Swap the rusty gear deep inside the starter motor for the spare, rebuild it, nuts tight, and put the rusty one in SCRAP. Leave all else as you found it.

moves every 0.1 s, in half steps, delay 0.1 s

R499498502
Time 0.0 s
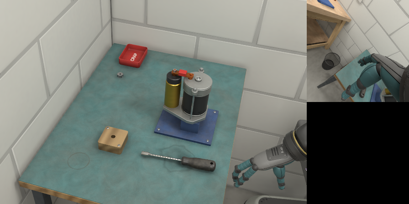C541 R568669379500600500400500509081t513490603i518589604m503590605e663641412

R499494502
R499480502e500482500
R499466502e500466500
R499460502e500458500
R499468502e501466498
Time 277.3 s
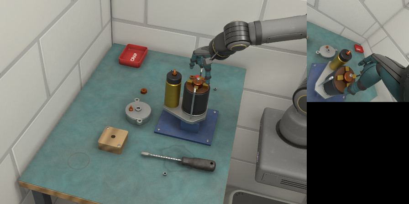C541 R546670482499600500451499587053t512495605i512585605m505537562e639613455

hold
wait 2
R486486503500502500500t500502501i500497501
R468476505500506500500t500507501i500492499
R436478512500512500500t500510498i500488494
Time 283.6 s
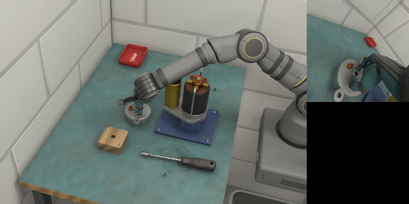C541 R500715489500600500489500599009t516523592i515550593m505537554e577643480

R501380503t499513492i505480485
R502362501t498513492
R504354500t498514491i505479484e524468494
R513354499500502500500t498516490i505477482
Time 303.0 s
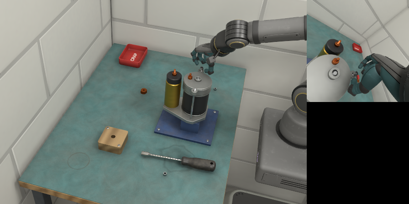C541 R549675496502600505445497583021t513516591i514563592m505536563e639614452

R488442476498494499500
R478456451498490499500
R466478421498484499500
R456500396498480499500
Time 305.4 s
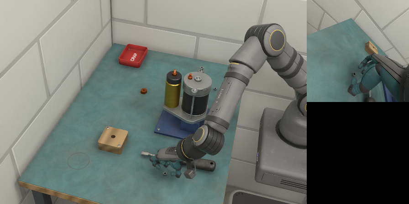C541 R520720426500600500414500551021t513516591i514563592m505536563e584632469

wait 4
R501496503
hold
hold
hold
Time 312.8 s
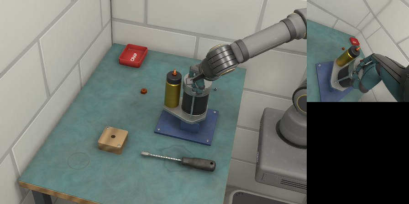C541 R542676470502600505476496597002t516526590i517545591m506537553e623612465

Rt500499500i500501500
Rt500499500i500502500
Rt500498500i500502500
Rt500497500i500503500
Rt500494501i500507500m500500501
Rt499495500i499508500m500499505
R499500502t499499500i498506500m500499507
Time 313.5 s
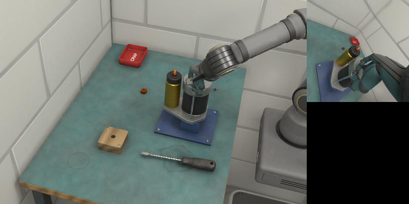C541 R542677470502600505476496597010t516522591i517551591m506537553e623612465

Rt499502500m500499507
Rm500500505
hold
hold
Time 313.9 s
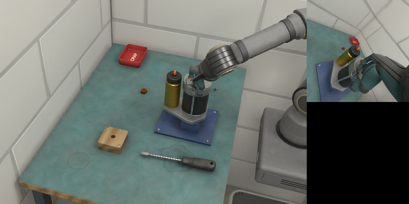C541 R542677470502600505476496597011t515522591i515555591m506536561e623612465

Rm500500501
R499496502
R499482502
R499466502
R499454502
R499452502
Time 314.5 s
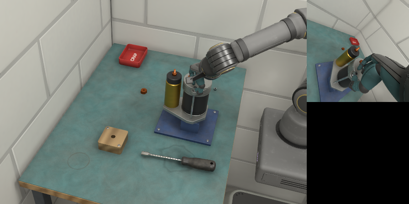C541 R542675470502600505476496597010t515523591i515555591m506536562e624612465

R501464503
hold
hold
hold
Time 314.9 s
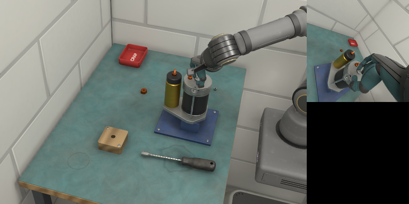C541 R542669470502600505476496597010t515523591i515555591m506536562e625612463

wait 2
Rt500500501i499502502m500500501
Rt500494507i499508509m499501510
Rt499483513i500521514m498512529
Rt499473512i502527511m498531540
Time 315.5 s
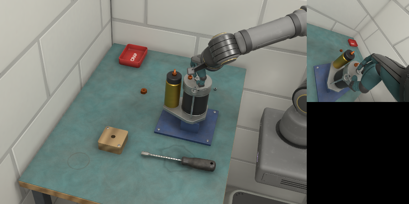C541 R542668470502600505476496597012t515522592i514558594m505536564e625612463

Rt499474506i504524504m499549533
Rt498481501i504512500m500540516
Ri502506499m500525502
Rm500512499
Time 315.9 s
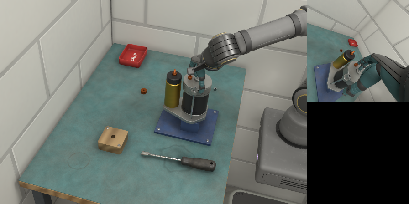C541 R542668470502600505476496597076t514494604i517587605m503578606e625612463

hold
hold
hold
hold
R502486518500504500500t500503501i500498501m500499500
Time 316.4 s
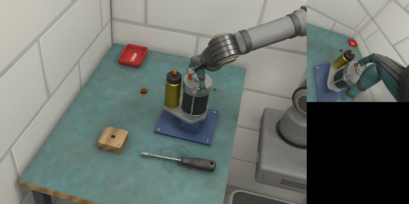C541 R542668470502600505476496597081t512490603i517588605m503589605e625612463

R505474538500508500500t500511501i500493501m500493500
R512474575499514502500t500516501i500488501m500488500
R519484608499520502500i500489500m500488500
R526494634497526501500t500512500i500491499m500488500
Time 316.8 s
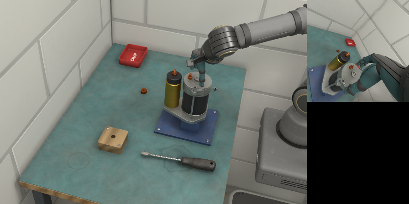C541 R543665476501600504481496598065t512502605i517578606m503581605e627612462

R530500648497530501500t500506500i500490500m500488500
R531504651497530501500t500507500i500495500m500490500
R530510648497530501500i500495500m500495500
R527528632499526502500t500502500i500499500m500500499
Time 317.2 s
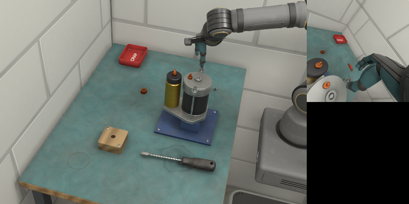C541 R547665498501600502496498600045t512511604i517569606m504568605e628612462

R523550614499522502500t501506500i500496500m500499500
R520580600499520502500t501500500i500499500
R518602594499518502500t500504500i500497500m500497500
R519618592500518500500t500498500i500499500m500499500
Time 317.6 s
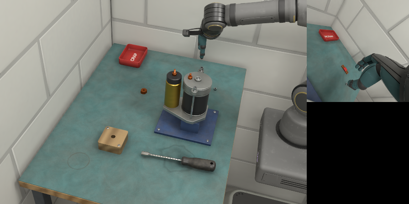C541 R551673516501600501508499600040t513514605i517566605m504567605e626612467

R519624592500518500500
R519626591499518502500t500498500e458520584
R519626591499518502500
R518626588499516502500
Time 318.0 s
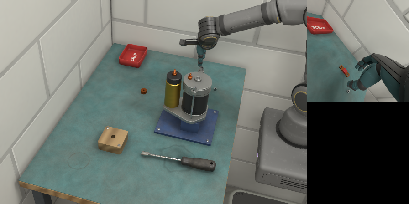C541 R554692531501600501518499598040t513513605i517565606m504566605e619613477

R516622583499516502500
R512606564499512502500
R509586544
R504556523500504500500
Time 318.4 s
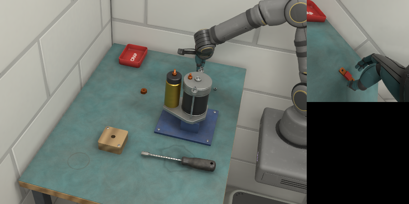C541 R556711543500600500526500596040t513513605i517565606m504566605e612619491

hold
hold
hold
hold
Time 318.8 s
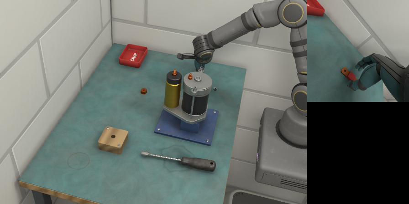C541 R557716545500600500527500596040t513513605i517565606m504566605e610622495

R500508500t500503500i500497500m500497500
R500518500t500505500i500495500m500495500
R502524501i500495500
R502526501t500505500i500494500m500495500
Rt500504500i500494500m500495500
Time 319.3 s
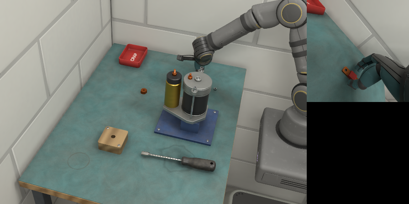C541 R557718545500600500527500596032t513516605i517561606m504562605e609622496

R500510500t500504500i501494500m500495500
Rt500504500i501494500m500495500
Rt500505500i500494500m500495500
Rt500505500i500494500m500495500
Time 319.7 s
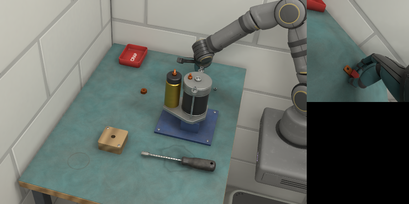C541 R557720545500600500527500596022t513521605i518554606m504556605e608623496

Rt500505500i500494500m500495500
Rt500499500i500499499m500495500
Rt500503499i500496499m500499500
Rt500509498i499494498m500499499
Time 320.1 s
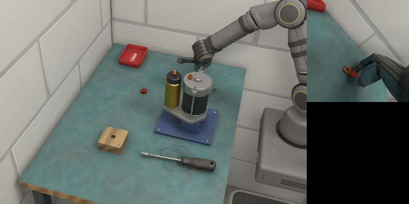C541 R557720545500600500527500596016t513522605i518551606m504551606e608623496

Rt501515496i499491497m500499498
Rt501517495i499490496m500497498
Rm500496498
Ri500489497
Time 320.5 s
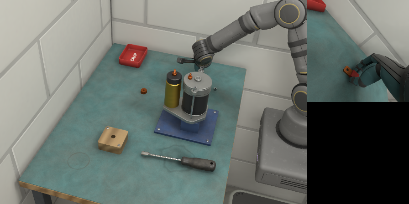C541 R557720545500600500527500596014t512524605i518550606m504552605e608623496

Rt502515496
hold
hold
hold
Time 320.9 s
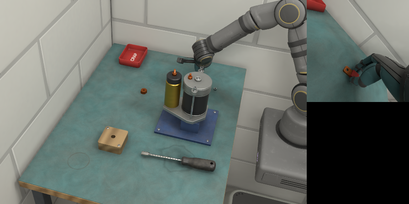C541 R557720545500600500527500596014t512524605i519550606m503552605e608623496

R498474499
R496448494
R488418474500502500500
R480402450
